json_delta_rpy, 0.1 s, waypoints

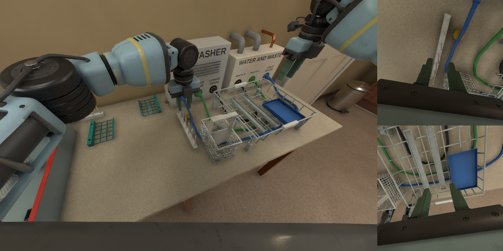R 655 -366 260, 1 0 -100, 40 -92 0, 40. L 608 21 144, 1 1 -100, 38 -93 -1, 31. Base. Camera 200 0 501, 65 0 -76, 0 -100 0

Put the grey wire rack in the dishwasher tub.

{"right": {"position": {"x": 0.2, "y": 0.1, "z": 0.4}}, "left": {"position": {"x": 16.0, "y": 6.1, "z": -8.0}, "rotation": {"roll": -0.1, "pitch": -0.1, "yaw": 0.5}}}
